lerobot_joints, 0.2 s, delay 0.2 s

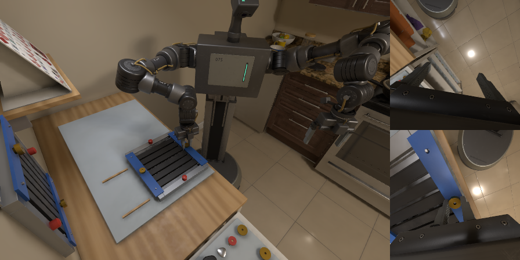R joints 99 27 -114 130 -69 -7 158, 394 -189 908, 0 0 -100, -53 85 0, 26. L joints 134 38 -131 102 -73 30 146, 517 346 1119, 0 0 -100, 0 100 0, 110. Torso joints 752. Base. Camera 1080 -122 1621, -75 -3 -66, -8 100 4
{"right_j1.pos": 98.7, "right_j2.pos": 26.9, "right_j3.pos": -114.2, "right_j4.pos": 129.6, "right_j5.pos": -69.2, "right_j6.pos": -6.7, "right_j7.pos": 158.0, "right_grip.pos": 24, "left_j1.pos": 133.6, "left_j2.pos": 37.9, "left_j3.pos": -130.6, "left_j4.pos": 101.7, "left_j5.pos": -72.7, "left_j6.pos": 30.2, "left_j7.pos": 146.3, "left_grip.pos": 100, "t1.pos": 752.5, "forward.pos": 0.0, "left.pos": 0.0, "turn_left.pos": 0.0}

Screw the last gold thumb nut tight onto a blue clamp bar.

{"right_j1.pos": 98.7, "right_j2.pos": 26.8, "right_j3.pos": -114.2, "right_j4.pos": 129.6, "right_j5.pos": -69.2, "right_j6.pos": -6.7, "right_j7.pos": 158.1, "right_grip.pos": 38, "left_j1.pos": 133.5, "left_j2.pos": 37.9, "left_j3.pos": -130.6, "left_j4.pos": 101.7, "left_j5.pos": -72.7, "left_j6.pos": 30.2, "left_j7.pos": 146.3, "left_grip.pos": 100, "t1.pos": 752.4, "forward.pos": 0.0, "left.pos": 0.0, "turn_left.pos": 0.0}
